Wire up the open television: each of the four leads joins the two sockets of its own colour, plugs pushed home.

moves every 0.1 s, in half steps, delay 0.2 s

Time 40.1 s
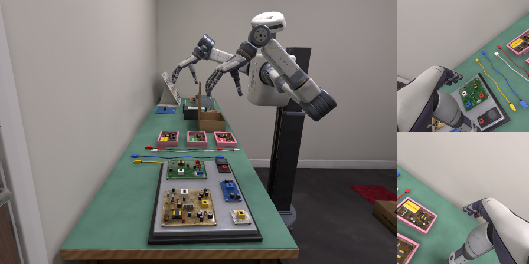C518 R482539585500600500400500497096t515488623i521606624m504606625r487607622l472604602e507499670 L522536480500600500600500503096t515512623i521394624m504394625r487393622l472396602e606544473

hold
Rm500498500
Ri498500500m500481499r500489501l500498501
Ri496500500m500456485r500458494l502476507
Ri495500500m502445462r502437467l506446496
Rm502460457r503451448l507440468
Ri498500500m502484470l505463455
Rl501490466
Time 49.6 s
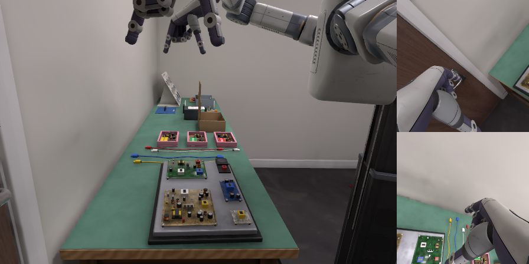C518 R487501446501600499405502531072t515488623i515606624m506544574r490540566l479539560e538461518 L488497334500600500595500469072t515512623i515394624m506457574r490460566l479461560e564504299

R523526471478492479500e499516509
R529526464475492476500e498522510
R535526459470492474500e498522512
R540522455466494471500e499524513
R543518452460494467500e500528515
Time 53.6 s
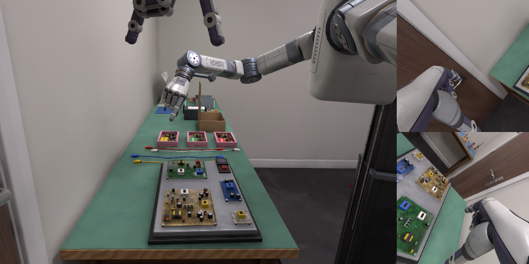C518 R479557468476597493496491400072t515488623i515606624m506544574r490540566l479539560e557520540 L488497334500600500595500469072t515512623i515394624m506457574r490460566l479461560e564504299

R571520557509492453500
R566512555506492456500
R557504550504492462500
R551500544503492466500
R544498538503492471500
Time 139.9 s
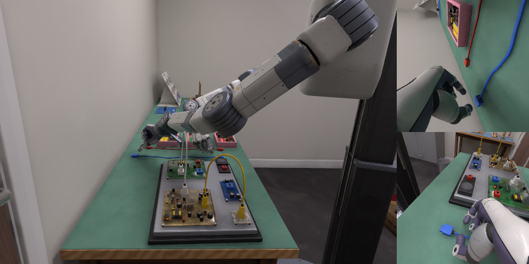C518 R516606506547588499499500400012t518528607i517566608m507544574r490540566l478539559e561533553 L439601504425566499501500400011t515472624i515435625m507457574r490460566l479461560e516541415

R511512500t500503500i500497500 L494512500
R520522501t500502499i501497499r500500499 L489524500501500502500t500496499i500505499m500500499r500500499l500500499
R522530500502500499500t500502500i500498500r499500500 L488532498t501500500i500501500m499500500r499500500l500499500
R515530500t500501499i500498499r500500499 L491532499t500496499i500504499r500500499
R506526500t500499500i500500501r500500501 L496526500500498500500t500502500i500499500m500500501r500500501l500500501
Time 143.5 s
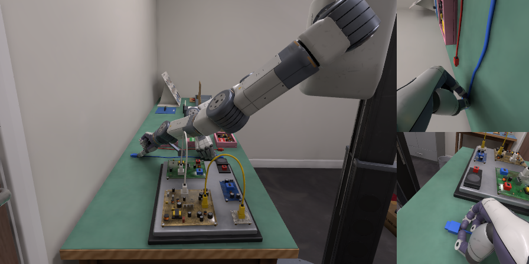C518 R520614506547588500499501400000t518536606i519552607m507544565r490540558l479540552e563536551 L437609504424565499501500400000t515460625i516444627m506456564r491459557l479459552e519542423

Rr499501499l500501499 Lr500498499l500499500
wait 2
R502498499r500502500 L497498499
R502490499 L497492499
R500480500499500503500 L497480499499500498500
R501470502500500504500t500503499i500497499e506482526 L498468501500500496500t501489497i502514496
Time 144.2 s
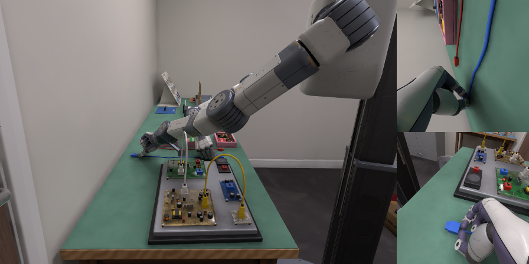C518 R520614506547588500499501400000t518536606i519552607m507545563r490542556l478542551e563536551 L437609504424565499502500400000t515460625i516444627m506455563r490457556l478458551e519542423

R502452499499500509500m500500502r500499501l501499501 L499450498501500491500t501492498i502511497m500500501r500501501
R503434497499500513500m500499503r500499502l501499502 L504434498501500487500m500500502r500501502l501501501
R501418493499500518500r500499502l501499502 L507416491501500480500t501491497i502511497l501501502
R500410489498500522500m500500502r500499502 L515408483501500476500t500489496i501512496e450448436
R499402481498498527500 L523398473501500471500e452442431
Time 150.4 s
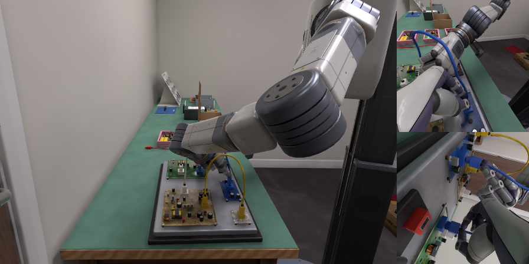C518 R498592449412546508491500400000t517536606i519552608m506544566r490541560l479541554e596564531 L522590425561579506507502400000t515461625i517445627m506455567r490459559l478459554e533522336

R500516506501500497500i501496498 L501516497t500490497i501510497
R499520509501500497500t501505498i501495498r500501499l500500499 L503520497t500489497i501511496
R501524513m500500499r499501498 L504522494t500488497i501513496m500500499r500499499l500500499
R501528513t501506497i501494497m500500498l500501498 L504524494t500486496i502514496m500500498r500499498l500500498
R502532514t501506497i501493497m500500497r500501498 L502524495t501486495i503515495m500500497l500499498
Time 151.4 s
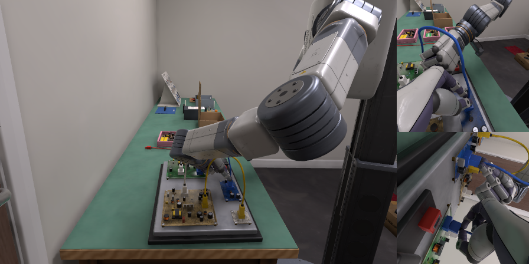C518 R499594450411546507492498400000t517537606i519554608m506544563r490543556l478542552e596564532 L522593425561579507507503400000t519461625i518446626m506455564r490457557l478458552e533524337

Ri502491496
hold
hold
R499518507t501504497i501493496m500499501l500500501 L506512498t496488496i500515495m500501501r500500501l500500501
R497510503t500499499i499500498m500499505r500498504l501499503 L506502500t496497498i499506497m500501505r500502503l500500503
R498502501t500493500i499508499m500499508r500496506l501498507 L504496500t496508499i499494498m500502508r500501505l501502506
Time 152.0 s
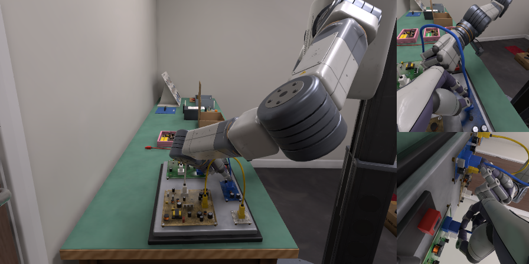C518 R499594450411546507492498400000t517538606i520555609m506545562r490543556l478542551e597564532 L522593424561579506507503400000t520460625i518444627m506455563r490457556l478458551e533524337

R501494497t500490502i498511500m500501508r500499505l500498505 L503488501t497511499i498490499m500500506r500501505l501502507
R511484495i498511501m500500502r500500503 L497472499t497512500i498488498m500500506
R522476495t500496500m500500502r500500502l500500502 L489448500t499507500i498492499m500501504r500500502l501501503e492470490
R536470498i500501500m500500502r500500502 L479406502t500502500i500498500m500501503r500500502
R545464503i500499500m500499504r500500502l501500502 L470366510501500502500m500500501r500500502
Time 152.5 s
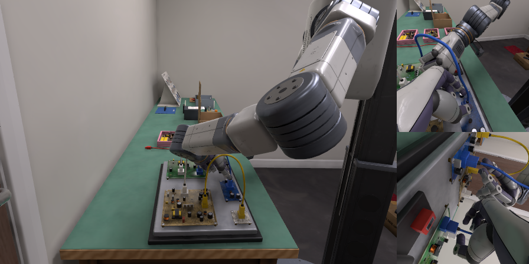C518 R500593450412547508491500400012t517528607i517566608m506545570r490541562l478539557e596564532 L522589425561579506507502400011t515471624i515435625m506456572r490459562l478461558e534523336

R542466508499500498500m500500502r500500502 L464352517r500500502
R534472514500500496500m500499501r500500502 L464360523500500504500
R518484523499500487500 L464384532499502509500r500501501
R508492529499500481500 L459402543499502518500r500501501
R504498535499498472500 L454414551499502524500e455488532
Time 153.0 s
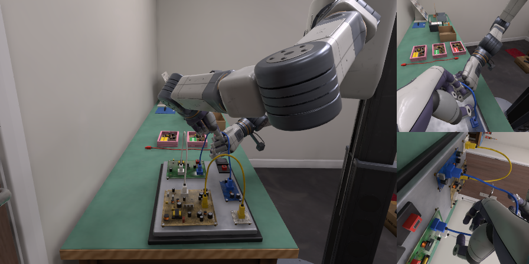C518 R509585451413549508491500400012t517528606i517566608m506543574r490540566l479539559e602564536 L514558428559581506507502400012t515472624i516434625m506457574r490459565l479461559e530512334

R505500539499498466500 L450420557500502530500
R505500543498498460500 L448430563499502535500
R504502546498500453500 L444440569499502539500
R505504548498498449500 L441454572499502544500
R504506550497498445500 L437470574500502548500
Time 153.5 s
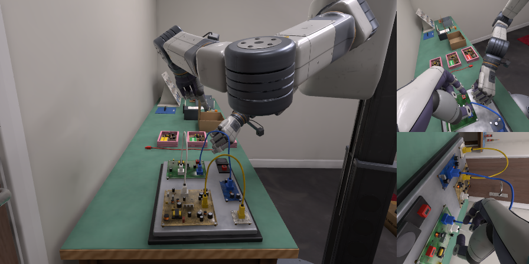C518 R511585460429570506492501400011t517528606i517566608m506543574r490540566l479539559e593557547 L502539442538592504504503400012t515472624i516434625m506457574r490460566l479461559e519509342

R505508554496498443500 L436488576499502550500
R505510554497498441500 L435502579500502552500
R505514554497498441500 L435520579498502553500
R502514553497498441500 L433536580499504555500
R502518551497498441500 L434554577499504555500e480520560
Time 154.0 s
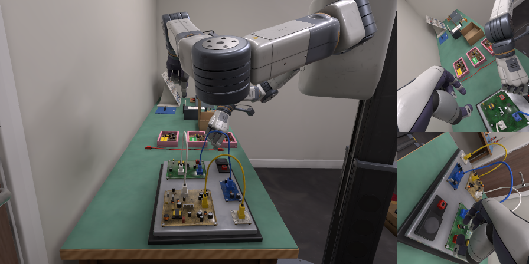C518 R514588472463593504494502400011t517528606i517566608m506543574r490540566l479539559e581544558 L486534458502600503501503400012t515472624i516434625m506457574r490460566l479461559e507509358

R503518549498498442500 L436568576500502552500e488530555
R505520548497498445500 L439584573501502549500
R505522548498500449500 L440598570500502548500
R503524544498500453500 L445608566499504544500
R504524542498500458500 L447616561499502539500
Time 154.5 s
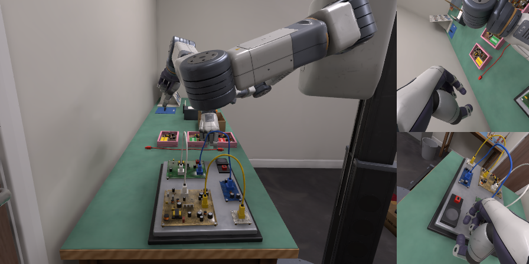C518 R517592485511599501497501400011t517528606i517566608m506543574r490540566l479539559e572538558 L469546478460592503498502400012t515472624i516434625m506457574r490460566l479461559e502515373

R503522538498498464500 L453620554499502535500
R503520533499498470500 L459622547501502528500
R504520526500498478500 L467620540500502522500
R505518522500500485500 L474616530499502513500
R504516516 L481604521
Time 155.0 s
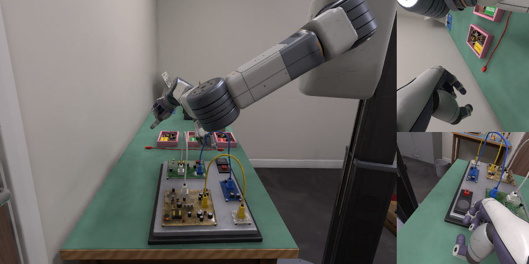C518 R519598495546589499498500400011t517528606i517566608m506543574r490540566l479539559e566538553 L454575494433574503496500400012t515472624i516434625m506457574r490460566l479461559e506530388

R502512510 L488586512502500504500
L495552504
R501502502 L499524498500500500500
hold
hold
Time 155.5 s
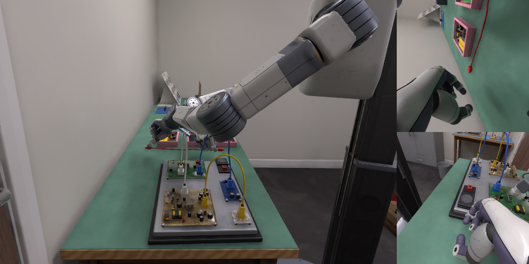C518 R520600498550587499498500400011t517528606i517566608m506543574r490540566l479539559e565538551 L450594498429570504495500400012t515472624i516434625m506457574r490460566l479461559e512539398

hold
B501496500
B505485500
B511470500
L501502508 B516457500
B518450500
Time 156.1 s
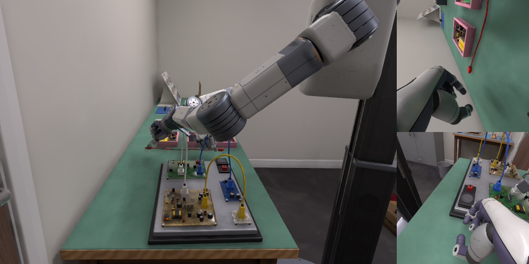C518 R520600499550587499498500400011t517528606i517566608m506543574r490540566l479539559e566538554 L450594498429571504495500400012t515472624i516434625m506457574r490460566l479461559e512539401

B518451499
B515459499
B510473500
hold
hold
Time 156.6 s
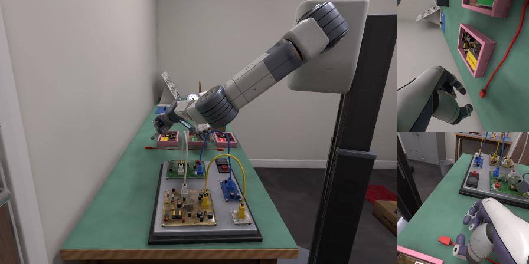C518 R519601526550587498497500400011t517528606i517566608m506543574r490540566l479539559e565538579 L450594526429571503495500400012t515472624i516434625m506457574r490460566l479461559e511539426

hold
hold
hold
hold
hold
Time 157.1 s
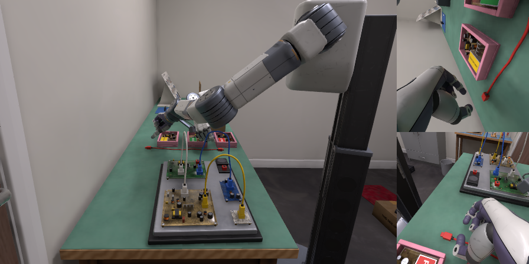C518 R519600527550587499498500400011t517528606i517566608m506543574r490540566l479539559e565538581 L450594527429571503495500400012t515472624i516434625m506457574r490460566l479461559e511539428

hold
hold
hold
hold
R500508500500496500500t500503500i500498500 L494512502500502496500t500496500i500504500
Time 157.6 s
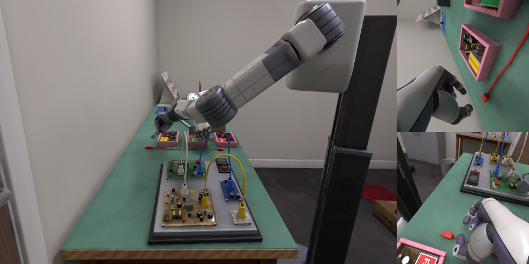C518 R519600528550587499498500400011t517528606i517566608m506543574r490540566l479539559e565538581 L450594527429571503495500400012t515472624i516434625m506457574r490460566l479461559e511539428

R502516499500490500500t500503499i500497499r500500499 L492526501503504492500t500496499i500503499
R504532498500486500500t500503500i500497500r500499500 L488540503504506490500t500497500i500503500
R505544502500484500500t500501499i500498499r500499500 L488550503504506488500t500498500i500502500
R507548501500488500500t500501500i500499500r500500501 L488548503502504490500t500500501i500501501
R509542501i500498500r500501500 L492544501502502495500t500497499i500503499
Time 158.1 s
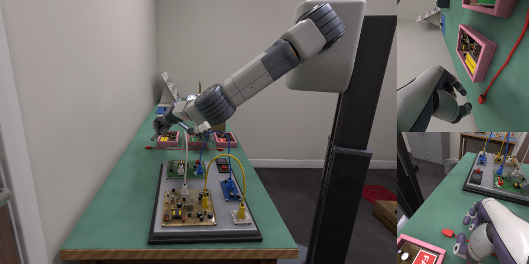C518 R519603528550587501503500400008t517531606i518563607m506543574r490540566l479539559e563539579 L449599528433574506493502400006t515469624i516437625m506457574r490460566l479461559e510538430

R511532500500498500500i500499501 L497536499t500501500i499500500
R513526499t500501500i500498499 L500526500t500501500
R511518500t500500501i500499500 L502516499t500501501i500498501
R509512501i500501500 L500512500
Ri500501500 L501506502
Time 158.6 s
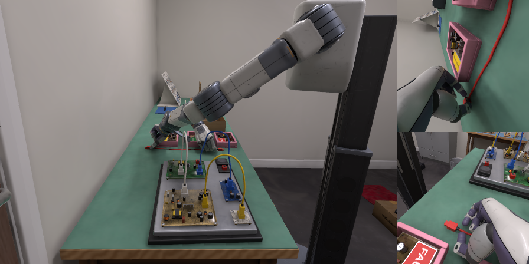C518 R522613528550587504509500400006t517532606i518562608m506543574r490541566l479539559e563542574 L447608528436576508491504400005t515468624i515439625m506457574r490460566l479461559e510537435

hold
hold
hold
R503504501500504500500t500504501i500496501 Lt501493500i500506500
R503504501499510498500
R503504503499510498500i500495500 Lt502493500i501507500
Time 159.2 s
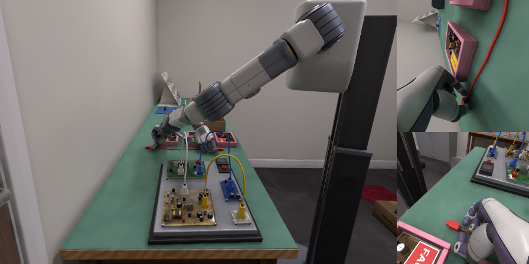C518 R523614528549587504509500400005t517533606i518562607m506543574r490541566l479539559e563542574 L447609529436576508491503400006t514469625i516438626m506456574r490460566l479461559e510537436

R503504503500508500500i501495500 Lt501493499i501508499
Ri501495500
Rt500496500i501495500 Lt501493498i501509497
Ri500495499 Lt501489497i502513496m500500497r500500497l500500498
Rt500499500i500499499 Lt502486495i503516494l501500497
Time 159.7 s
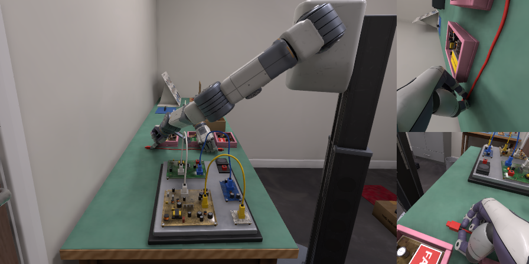C518 R523614528549587501503500400000t517537606i519557608m506543574r490541566l479539559e565543576 L447609529436576509491504400000t514461625i516443627m506456574r490460566l479461559e510537436

R501504502t500504499i500498498m500500499r500500499l500500499 Lm500500497r500500497
Rt501506498i501496497m500500497r500500497l500500497 Lm500500497r500500497l501499497
Rt501506498i501495497l501500497 Lm500500497r500500497
Rm500500497r500500497 Lm500500497r500500497l500500498
Ri501495498m500500497r500500497l501501498 Lm500500497r500499497l500500498
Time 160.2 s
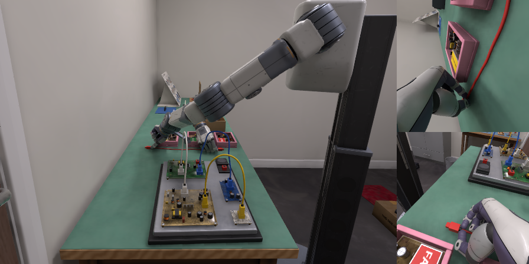C518 R523614528549587501503500400000t518536605i519553607m506543573r490541565l479539559e566543576 L447609529436576509491504400000t515460624i516444626m506456571r490460562l479461557e510537436

Rm500500497l500500498 Lm500500497l500500498
Rt500506498m500500497r500500497l500500498 Lm500500497r500499498l500499498
Rm500500497l500500498 Lm500500497r500499498
Ri501495497m500500497r500501497l500501498 Lm500499498l500499499
R502500499 L500502496r499499499l500499499
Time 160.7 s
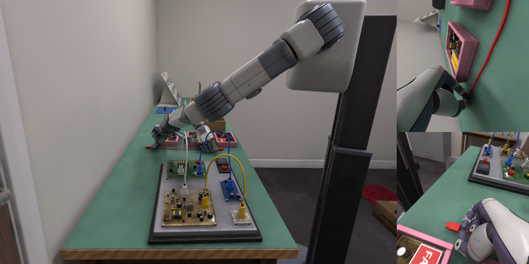C518 R523614528549587501503500400000t518536605i519553607m506543568r490540560l479540554e565543576 L447609529436576509491504400000t515460624i516444626m506456565r490459558l479460553e510537436

R502494499m500501498r500501498l500501498 L500496496m500499499r499499499
R502482499500500500500 L498484496498500496500l500499499
R502466499499498507500t500504498i500496498m500501498r499501499l500501499 L497468499501500491500t501489496i502514495r500499499
R501444497494496518500t500503499i500497499m500501500 L500442496499500483500t501492498i501510497r500499500
R503420492492494527500m500500502r500501501l500500501e531476559 L508418488499498472500t501494498i501509497m500501502r500500501l501501501
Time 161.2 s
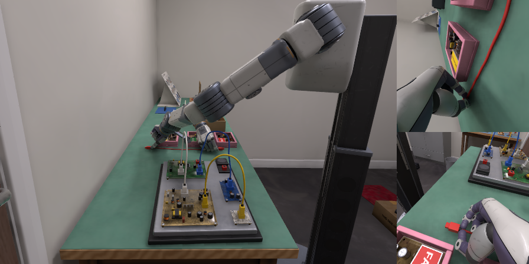C518 R523613528549587501503500400000t518537606i520553607m506544564r490541557l478541551e566543577 L447608528437577508491503400000t515460624i517444626m506455563r490458556l478459551e509537435

R505398481488490540500r500500502l501499502 L518396475498498460500t501493498i501510497r500501502l501501502
R505388470488488548500m500499502 L531386459498496449500t501491497i502511496
R504390457484486556500t500504498i500496498m500500501 L542388444499496440500t501490497i502512496
R505402448481486560500 L553398435498496434500t501489497i502513496m500499499r500499499l500499499
R506426441479484565500t501505498i501495498m500501499r500501499l500501499 L560422425499498429500t501488496i502515495
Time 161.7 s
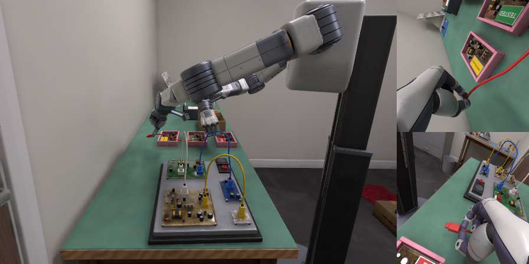C518 R523596526529596498509496400000t517536606i519553608m506544565r490542558l478541553e574537590 L449592525454588507493505400000t515461625i516444626m506456564r490458557l478459552e499519426

R504454438479482569500t501506497i501495497m500501498r500501498 L566448419497498425500t501487495i502516494
R503480434479482569500t501507497i501494497 L570476413498496423500t501491497i502511496
R501496430481482569500i501494496m500500498l500500499 L573492409499496425500m500501501r500500501l501501501
R501502428482484566500r500500499 L574500407498496427500m500501502r500501502e523516445
R501506428481484564500 L575504409498498432500m500501502l501501502e525516446
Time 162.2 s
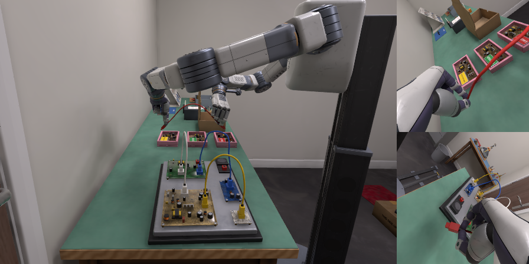C518 R522577512477596484526490404000t518537606i519552608m506545564r490543557l478542552e585538595 L465573508508600505499505400000t515460625i516445626m506455564r490457557l478458552e499513410

R500508433481486560500t501505498i501495498 L572510412497498436500e529520449
R500514437485488554500i501496498m500500501 L571520416498498442500e532528452
R499518444488490544500t501504498i501497498m500500502r500500501l501500501 L564530424498496453500e532526457
R496526450490492534500t500504498m500499503r500500502l501499502 L555544434498498464500e529526466
R498530458494494522500r500499502 L545556447499500477500m500500501e527526476
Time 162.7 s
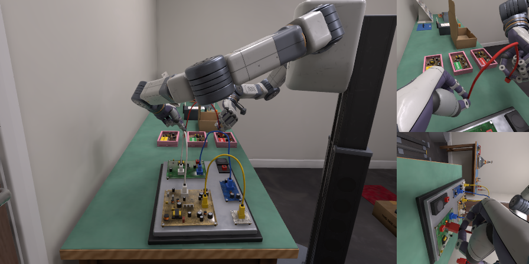C518 R520577494435567465543495410000t517537607i519552608m506545563r490543556l478541551e594547590 L485573486560580504505502400000t515460625i516444626m506456566r490458559l479460553e505518397

R498532468 L534560462499500487500t501493498i502510497e521526487
R497526482 L522554476e515520494
R499520492498500501500 L511540489i501510497
R501512497 L503526497
R501508502500500500500
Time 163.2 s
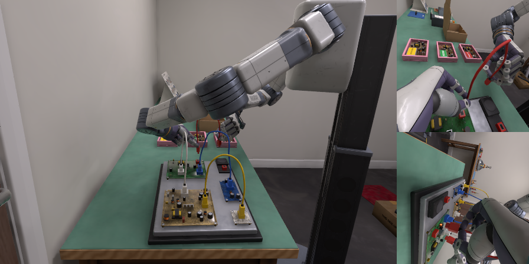C518 R519583483424550459548500412000t517537607i519553608m506544566r490542559l479540553e595552584 L497585471576564505506500400000t515460625i517444627m506456567r490458559l479460554e511524391

R501504502
hold
hold
L499502498503494503500
L499502498507488506500
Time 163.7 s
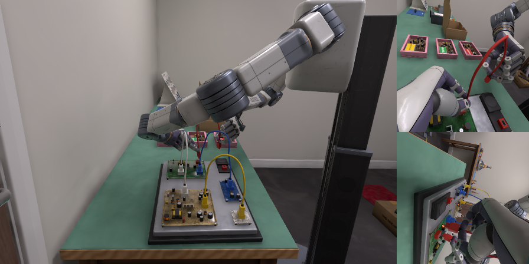C518 R519585483424550459548500412000t517537607i519553608m506544566r490542559l479540553e596553584 L498588471576564505506500400000t515461625i516445626m506456567r490458559l479460554e511525392

L498504496510486509500
L498502496510488509500
L500504496507492506500
L500502500503494503500
hold
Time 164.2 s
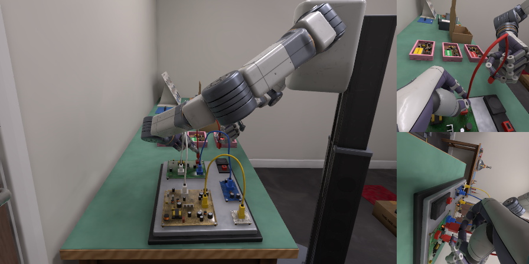C518 R519585483424550458548500412000t517537607i519553608m506544566r490542559l479540553e596553584 L497589471572568515515507401000t515461625i516445626m506456567r490458559l479460554e514526387

hold
hold
L499504498
L502506499
L502510499
L502510499
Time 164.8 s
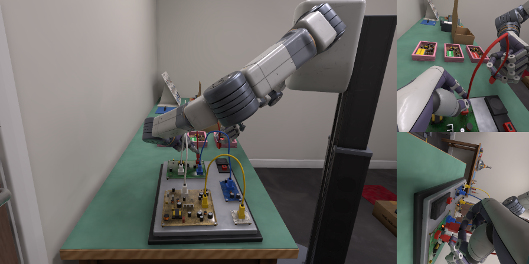C518 R519585483424550458548500412000t517537607i519553608m506544566r490542559l479540553e596553584 L497590471571568517516507402000t515461625i516445626m506456567r490458559l479460554e515526386

L502512499
R499500498 L502514499t501492498
R501500487498506501500 L501518497t501491497i502511496m500500499
R504502472497516503500 L502520495t500489497i502512496r500499499l500499499
R507502449495528504500 L505524496t499488496i502513496m500499498r500499498
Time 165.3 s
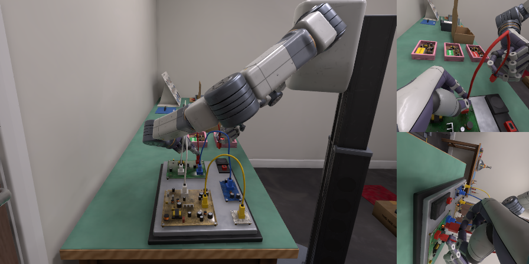C518 R519585483424550458548500412000t517537607i519553608m506544566r490542559l479540553e596553584 L497591471571568517516508402000t516461625i516445626m506456567r490458559l479460554e516527386

R510502431493540505500 L507526495t499487496i502514495m500499498l500499498
R511508416490550508500i500496498m500500501r500500501l500500501 L508530494t498486495i502515494m500499498r500499498
R511514416490552508500t500505498r500501500 L508530492t498489496i502512496
R508520425494546507500i501495497m500501499r500501499l500501499 Lt497491497i502511497m500500501r500500501l500501501
R506520441495538504500t501506497i501494497m500501498r500501498 L507522495m500501502r500501502
